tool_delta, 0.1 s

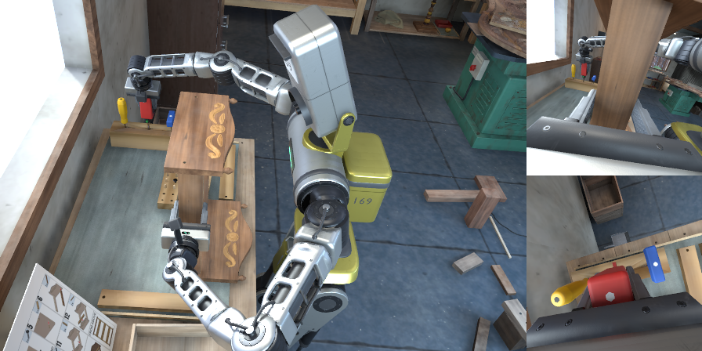R -312 979 1420, 2 93 38, 100 0 -5, 42. L -89 869 825, -1 0 100, 100 0 1, 60. Base. Camera 1166, 7 67 74, 99 -11 0

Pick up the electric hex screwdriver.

R514500465500500500490 L500500500499500500490 B500500500
